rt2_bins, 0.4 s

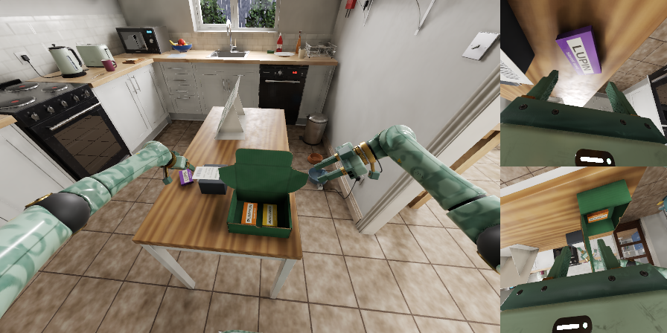R 576 -190 196, -1 76 -65, -100 1 2, 50. L 690 378 57, 54 0 -84, 1 100 1, 90. Base. Camera 157 8 595, 73 7 -68, 10 -100 0

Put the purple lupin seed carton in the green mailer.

0 128 128 128 128 128 128 138 129 127 101 128 128 126 47 128 128 128
